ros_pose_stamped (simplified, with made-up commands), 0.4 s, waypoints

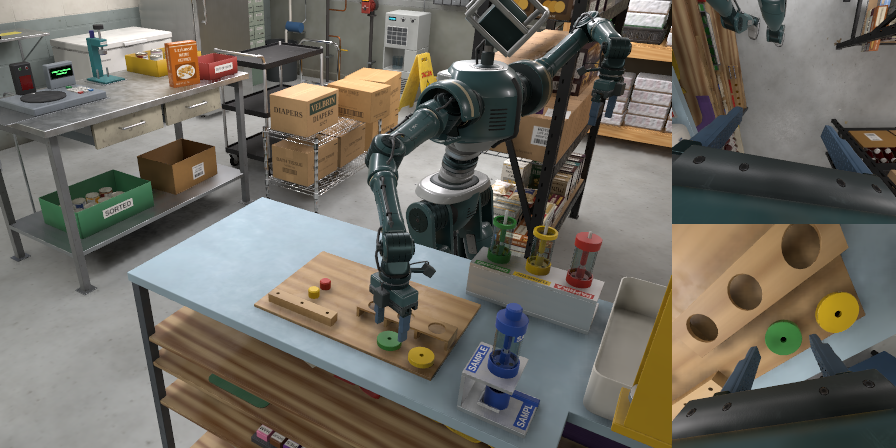R 320 -722 63, 0 0 -100, 99 -14 0, 69. L 304 246 351, 0 0 -100, -1 100 0, 110. Base. Camera 963 -1516 861, -64 61 -47, 69 73 1
right_pose: {position: {x: 0.3199, y: -0.7222, z: 0.0626}, orientation: {x: -0.753, y: -0.658, z: 0.001, w: 0.001}}
right_gripper: {position: 0.0690}
left_pose: {position: {x: 0.3038, y: 0.2464, z: 0.3510}, orientation: {x: -0.005, y: 1.000, z: -0.001, w: 0.002}}
left_gripper: {position: 0.1100}
base: {forward: 0.0000, left: 0.0000, turn_left: 0.000}

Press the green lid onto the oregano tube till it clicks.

right_pose: {position: {x: 0.3194, y: -0.7228, z: 0.0480}, orientation: {x: -0.754, y: -0.657, z: 0.001, w: 0.000}}
left_pose: {position: {x: 0.3036, y: 0.2464, z: 0.3510}, orientation: {x: -0.005, y: 1.000, z: 0.000, w: 0.002}}
base: {forward: 0.0000, left: 0.0001, turn_left: 0.000}
